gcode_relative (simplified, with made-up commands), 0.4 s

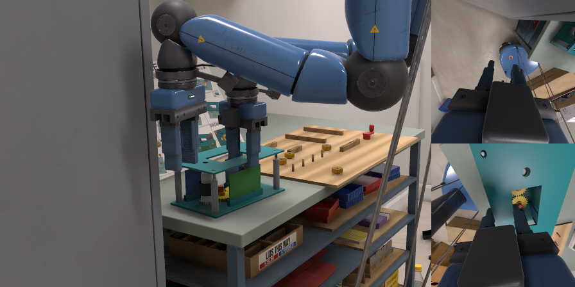R 412 1 96, 0 0 -100, 97 -22 0, 42. L 371 289 173, 0 0 -100, 0 -100 0, 39. Base. Camera -204 1116 451, 51 -83 -24, -86 -51 -4

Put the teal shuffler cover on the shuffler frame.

T1 G91 G1 X0.0 Y0.0 Z-15.9 A0.0 B0.0 C0.0 S32.6
